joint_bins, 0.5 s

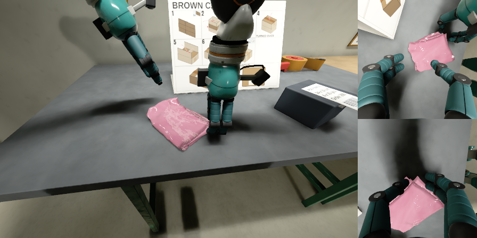R joints 96 49 -101 107 85 -64 -93, 416 -124 23, 0 -3 -100, -99 14 -1, 33, tips 0 -26 145, 12 24 147, -12 24 147. L joints 92 47 -81 90 102 -57 73, 506 14 119, 3 -43 -90, -97 -23 7, 55, tips 0 37 146, 12 -36 146, -12 -36 146. Torso joints 474. Base. Head -7 40. Camera 192 -10 234, 76 -9 -65, -12 -99 0

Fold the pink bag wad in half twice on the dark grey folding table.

136 137 134 139 136 120 128 88 128 128 128 128 128 128 128 128 128 128 128 128 128 128 128 128 113 128 128 128 128 128 128 128 128 128 128 128 128 128 128 128
